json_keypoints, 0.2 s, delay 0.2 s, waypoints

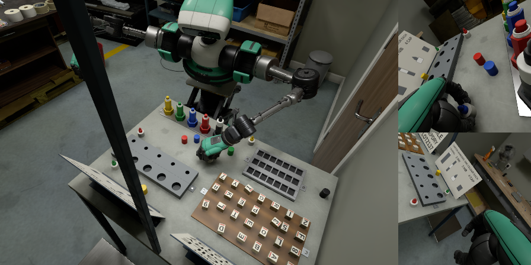R 549 -308 1062, 0 0 -100, 90 43 0, 17, tips 15 24 124, 15 69 125, 6 43 74, -10 40 66, -22 39 60. L 560 224 883, 0 0 -100, -42 91 0, 25, tips 15 -26 125, 24 -65 126, 6 -67 125, -10 -40 66, -22 -39 60. Base. Camera 1084 399 1639, -61 -26 -75, -43 90 3
{"right": {"points": [548.7, -308.6, 1182.3, 532.2, -316.1, 1062.2, 565.5, -300.4, 1062.3], "thumb": [15.1, 24.5, 124.5], "index": [15.5, 69.2, 125.4], "middle": [6.1, 43.5, 74.3], "ring": [-10.2, 40.1, 65.8], "little": [-21.7, 38.7, 59.7]}, "left": {"points": [559.5, 223.4, 1002.6, 550.1, 244.1, 882.7, 569.0, 203.1, 882.6], "thumb": [15.4, -26.0, 124.5], "index": [23.6, -64.9, 125.6], "middle": [6.0, -67.4, 124.8], "ring": [-9.6, -40.1, 65.8], "little": [-21.5, -39.3, 59.5]}, "base": [0.0, 0.0, 0.000]}

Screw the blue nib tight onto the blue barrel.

{"right": {"points": [548.5, -308.6, 1182.4, 532.3, -316.0, 1062.4, 565.1, -300.5, 1062.5], "thumb": [15.2, 24.2, 124.5], "index": [15.4, 69.0, 125.3], "middle": [6.4, 43.6, 74.6], "ring": [-10.3, 40.3, 65.4], "little": [-21.4, 38.7, 59.7]}, "left": {"points": [558.0, 222.2, 1018.4, 547.6, 240.5, 898.5, 568.3, 204.2, 898.4], "thumb": [15.4, -26.2, 124.5], "index": [23.5, -64.3, 125.5], "middle": [6.0, -60.8, 125.4], "ring": [-9.6, -40.0, 65.8], "little": [-21.3, -38.4, 58.9]}, "base": [-0.1, 0.3, 0.000]}
